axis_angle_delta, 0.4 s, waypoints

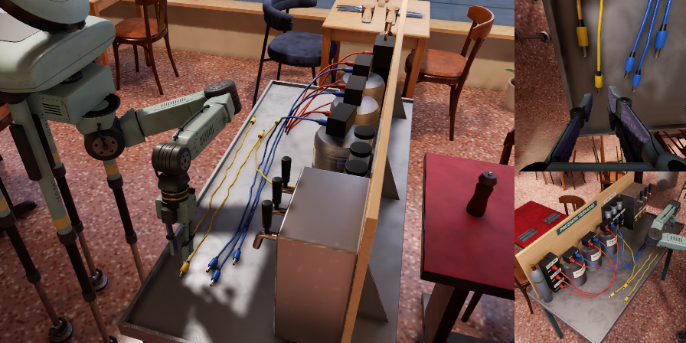R 564 -234 83, 7 -21 -97, 100 0 8, 25. Base. Camera 978 -901 922, -24 75 -62, 95 30 0

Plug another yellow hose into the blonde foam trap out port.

position: 0.2 1.6 -6.0
base: 0.0 0.0 0.0
